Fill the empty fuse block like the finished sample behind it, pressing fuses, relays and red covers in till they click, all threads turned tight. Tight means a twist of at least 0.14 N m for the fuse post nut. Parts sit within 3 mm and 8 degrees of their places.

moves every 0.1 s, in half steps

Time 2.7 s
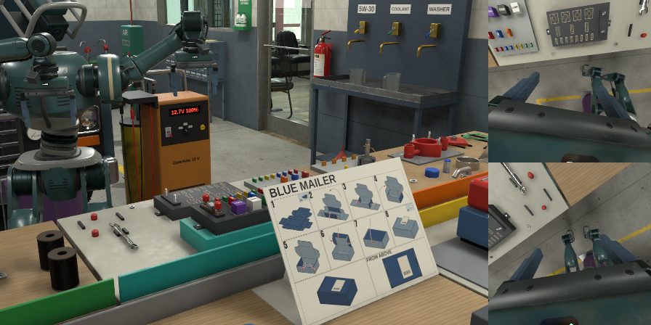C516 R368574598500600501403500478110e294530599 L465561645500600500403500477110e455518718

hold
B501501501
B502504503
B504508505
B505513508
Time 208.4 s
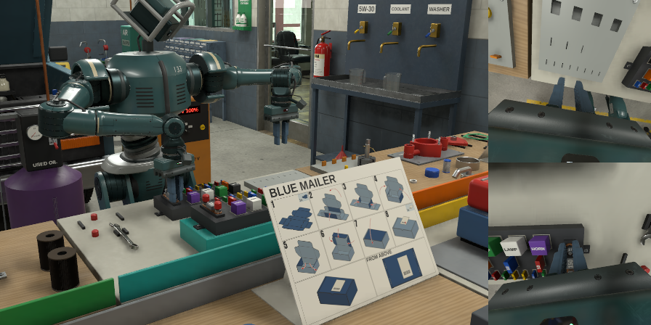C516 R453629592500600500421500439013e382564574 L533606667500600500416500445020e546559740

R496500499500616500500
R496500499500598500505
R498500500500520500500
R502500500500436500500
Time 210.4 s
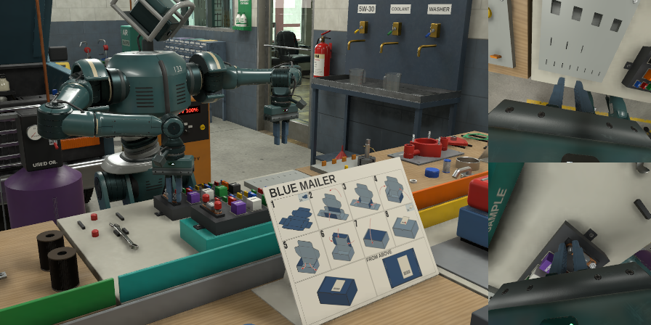C516 R452629592500600500400500503013e381565574 L533606667500600500416500445020e546559740

R502500500500404500500
R504500501500386500500
R503500503500386500500
R503500503500384500500
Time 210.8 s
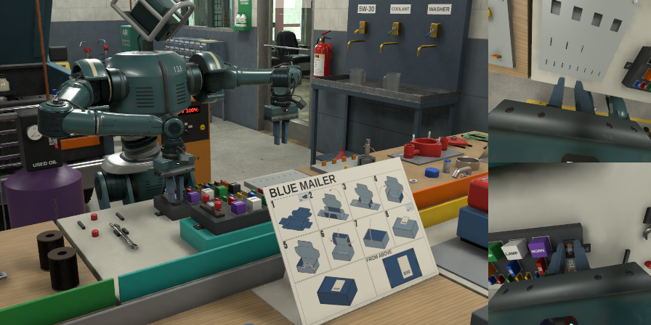C516 R453629593500600500430500429018e381564574 L533606667500600500416500445020e546559740

R503500503498400500493
R502500500498478500500
R500500498500564500500e502496500
R497500497502608500500
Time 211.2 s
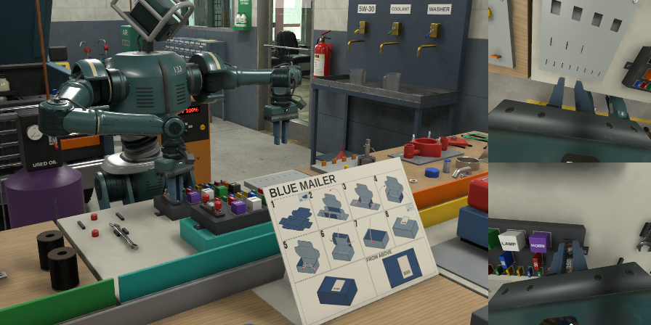C516 R453629593500600500436500423013e382564574 L533606667500600500416500445020e546559740

R497498497502616500500
R495498497500616500497
R496498499500600500505
R500498498500520500500
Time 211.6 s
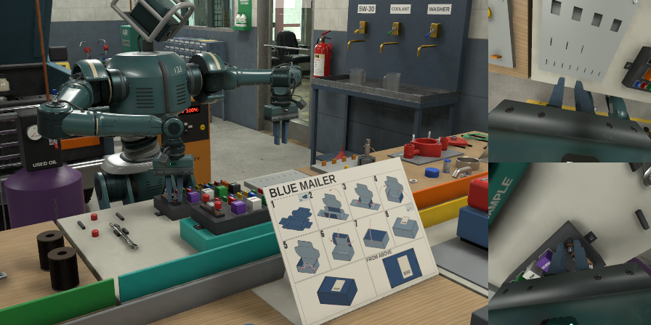C516 R452628592500600500400500497018e381565574 L533606667500600500416500445020e546559740

R502500500500436500500
R504502501500392500500
R503500503500386500500
R503500503498384500500
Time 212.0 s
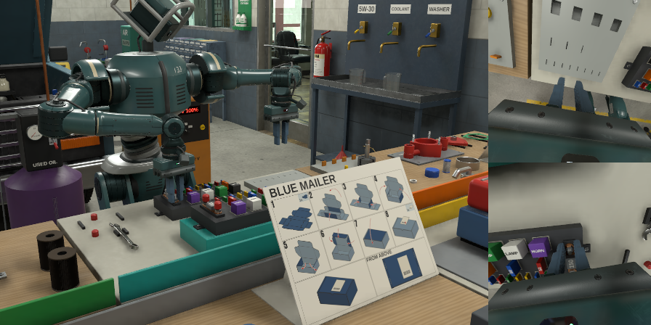C516 R453629592500600500430500429018e382564574 L533606667500600500416500445020e546559740

R503500503498400500492
R500500502500478500500
R498500498502564500500e498500500
R497500497500608500500
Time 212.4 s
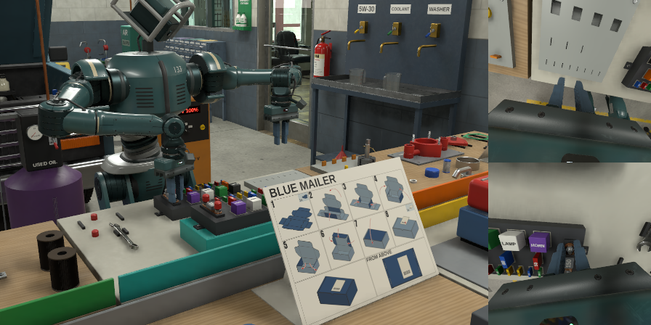C516 R453629593500600500436500423018e382564574 L533606667500600500416500445020e546559740

R497500497500616500500
R498500498500616500500
R496500499500600498503
R498500498500520498500
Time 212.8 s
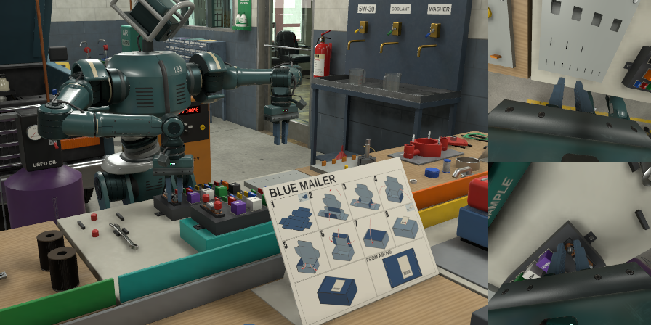C516 R452629592500600499400500496018e381566574 L533606667500600500416500445020e546559740

R502500500500436500500
R504500501500392502500
R505500503500386502500e508484498
R503500503500384500500
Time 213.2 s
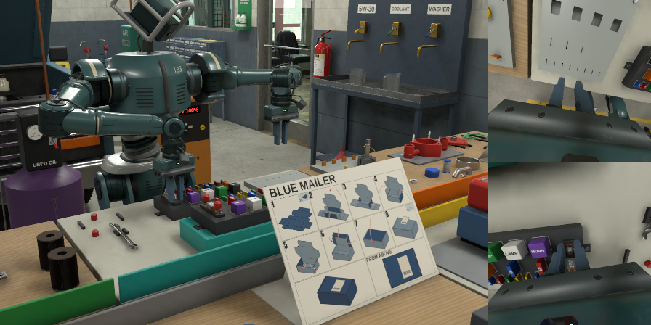C516 R453629592500600500430500428018e382564574 L533606667500600500416500445020e546559740

R503500503500400500493
R500500502500480500500
R499500496500564500500
R497500497500606500500
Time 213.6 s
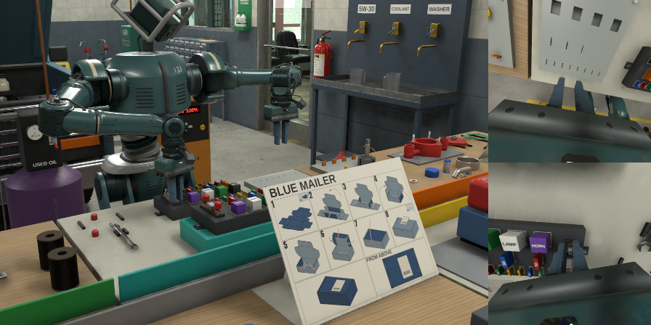C516 R453629592500600500428500430013e382564574 L533606667500600500416500445020e546559740

R495500497500614500496
R496500499500616500500
R496500499500600500510
R498500500500522500505
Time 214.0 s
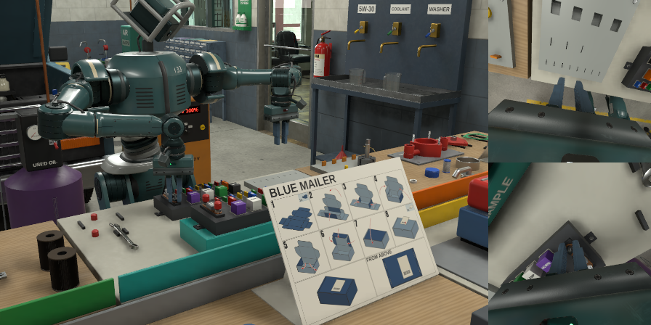C516 R452629592499600500400499496018e381566574 L533606667500600500416500445020e546559740

R502500502500436500500
R504500501500394500500e504488499
R504500501500386500500
R503500503500384500500
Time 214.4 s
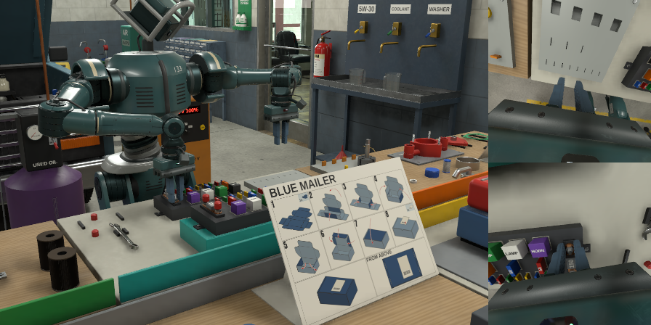C516 R453629592500600500423500436018e382564574 L533606667500600500416500445020e546559740

R503500503500400500492
R500500500500478500500
R499500496500564500500
R497500497500608500500e498504500
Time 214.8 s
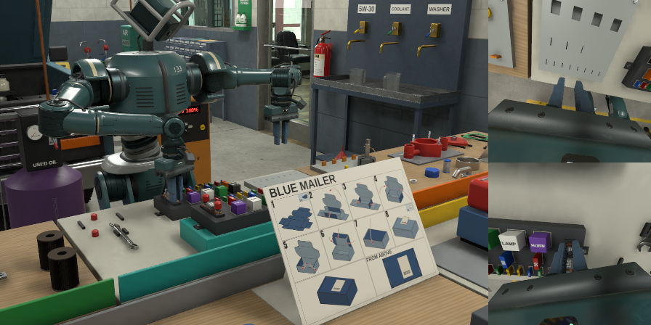C516 R453629593500600500428500431013e382564574 L533606667500600500416500445020e546559740

R497500497500616500500
R495500497500614500500
R496500499500608500500
R498500498500568500500
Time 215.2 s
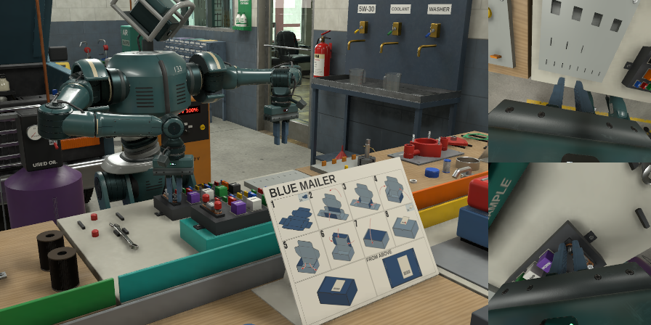C516 R452629592499600500400499502013e381566574 L533606667500600500416500445020e546559740

R498500498500526500500
hold
hold
R502500500500452500505
